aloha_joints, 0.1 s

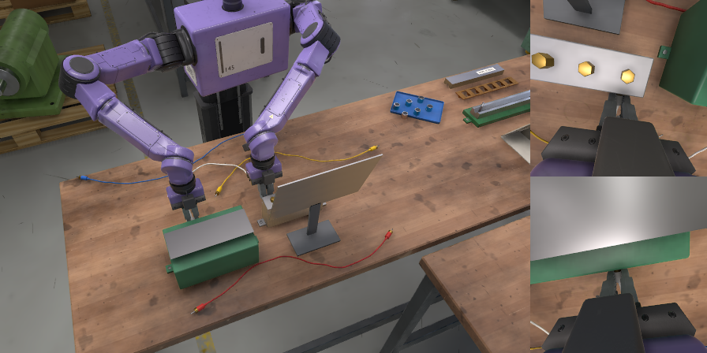R joints 133 65 28 111 -71 -66 63, 492 -360 63, 19 -2 -98, -11 -99 0, 12. L joints 108 -16 53 66 -44 -68 83, 516 -130 63, 18 -2 -98, -11 -99 0, 12. Torso joints 782. Base. Camera 1216 -493 1069, -58 30 -76, 47 89 -1
[1.892, -0.282, 0.918, 1.143, -0.774, -1.181, 1.455, 0.13, 2.315, 1.128, 0.488, 1.932, -1.247, -1.145, 1.097, 0.13, 0.782, 0.000, 0.000, 0.000]

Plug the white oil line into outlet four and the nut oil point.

[1.874, -0.293, 0.912, 1.101, -0.778, -1.184, 1.437, 0.00, 2.282, 1.093, 0.507, 1.889, -1.224, -1.125, 1.074, 0.00, 0.782, 0.000, 0.000, -0.001]
